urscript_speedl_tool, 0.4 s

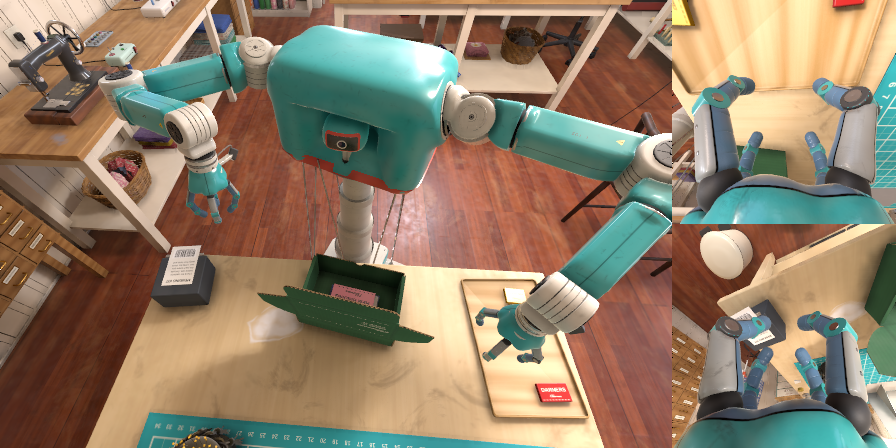R -290 561 447, -8 98 -15, 33 -12 -94, 43, tips 0 -28 123, 28 0 123, 0 28 123, -28 0 123. L 331 675 182, -1 100 1, 65 2 -76, 82, tips 0 48 123, 48 0 123, 0 -48 123, -48 0 123. Base. Camera 1683, -2 81 58, 100 2 0

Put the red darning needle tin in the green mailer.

speedl(in_tool([0.000, 0.000, 0.000, 0.00, 0.00, 0.00]), a=5) # right
rq_move(169) # right
set_thumb([0.000, 0.000, 0.000]) # right
set_index([0.000, 0.000, 0.000]) # right
set_middle([0.000, 0.000, 0.000]) # right
set_ring([0.000, 0.000, 0.000]) # right
speedl(in_tool([0.049, 0.245, 0.070, -0.01, 0.01, -0.12]), a=5) # left
rq_move(90) # left
set_thumb([0.000, 0.000, 0.000]) # left
set_index([0.000, 0.000, 0.000]) # left
set_middle([0.000, 0.000, 0.000]) # left
set_ring([0.000, 0.000, 0.000]) # left
set_base([0.000, 0.000, 0.000])
